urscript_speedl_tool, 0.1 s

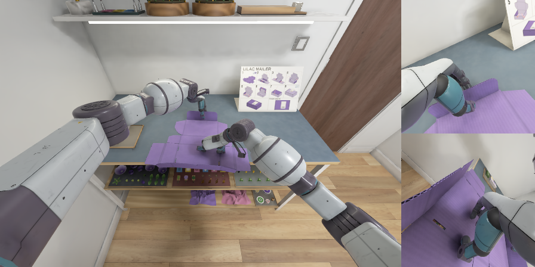R 55 623 491, 0 95 33, -100 -2 5, 34, tips 26 19 133, 24 93 135, 9 54 93. L 19 585 771, 24 95 -19, -12 -16 -98, 31, tips 22 -31 153, 30 -82 155, 6 -83 154. Base. Head 0 45. Camera 1448, 0 70 71, 100 0 0

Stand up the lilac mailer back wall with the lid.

speedl(in_tool([0.000, 0.000, 0.000, 0.00, 0.00, 0.00]), a=5) # right
rq_move(154) # right
set_thumb([0.000, 0.000, 0.000]) # right
set_index([0.000, 0.000, 0.000]) # right
set_middle([0.000, 0.000, 0.000]) # right
speedl(in_tool([-0.003, 0.006, 0.016, 0.00, 0.00, 0.00]), a=5) # left
rq_move(201) # left
set_thumb([0.000, 0.000, 0.000]) # left
set_index([0.000, 0.000, 0.000]) # left
set_middle([0.000, 0.000, 0.000]) # left
set_base([0.000, 0.000, 0.00])
set_head([0.00, 0.00])
